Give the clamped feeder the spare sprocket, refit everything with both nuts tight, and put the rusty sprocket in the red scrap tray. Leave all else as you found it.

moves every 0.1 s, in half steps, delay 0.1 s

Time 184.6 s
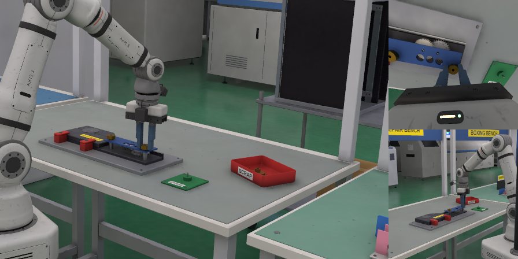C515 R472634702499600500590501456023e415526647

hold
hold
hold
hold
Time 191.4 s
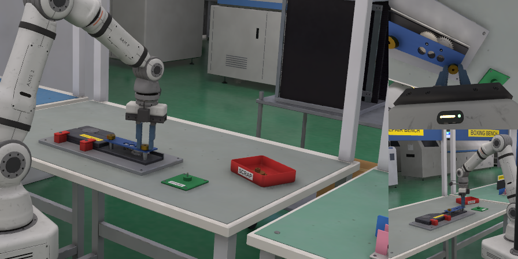C515 R472634702500600500599500484023e415526647

hold
hold
hold
R500494500
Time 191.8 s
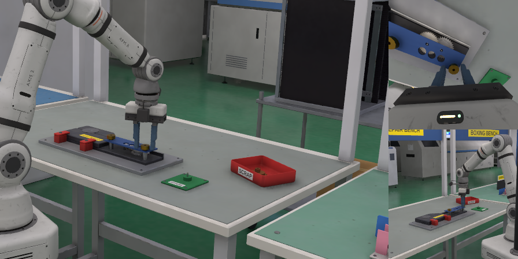C515 R472634702500600500599500483036e415526647

R500482500
R500462498
R495438495
R482420484500500500523
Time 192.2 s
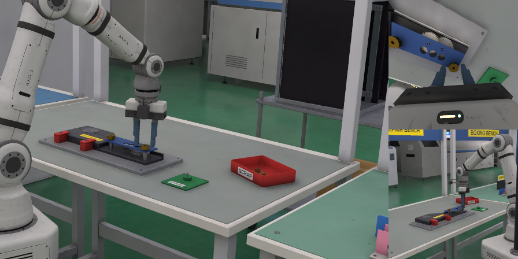C515 R472631702500600500599500483036e414526646

R466412469
R455418457
R449432453
R455452459
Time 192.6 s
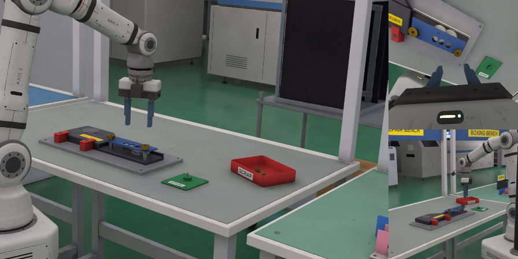C515 R465612695500600500599500483059e400521633

R468468471
R484484483
R494494493
hold
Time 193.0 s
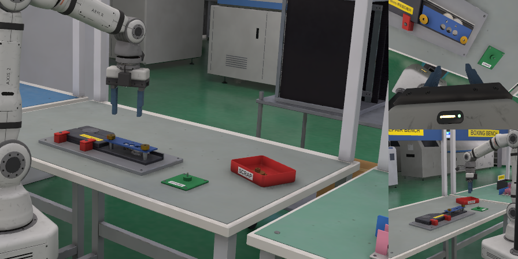C515 R459607690500600500599500483059e395521628

hold
hold
hold
hold
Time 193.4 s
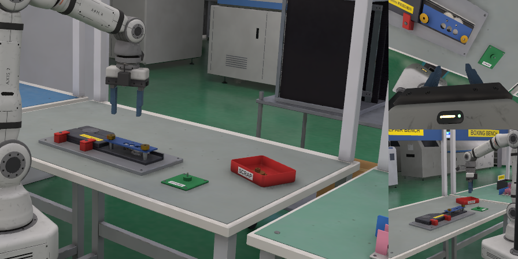C515 R459607690500600500599500483059e395521628

hold
hold
hold
hold
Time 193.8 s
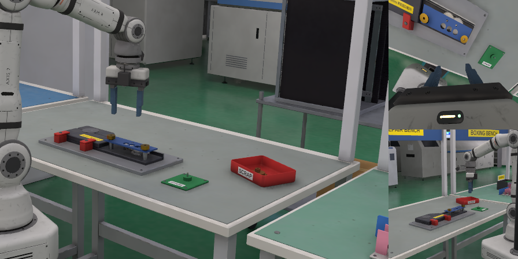C515 R459607690500600500599500483059e395521628

done
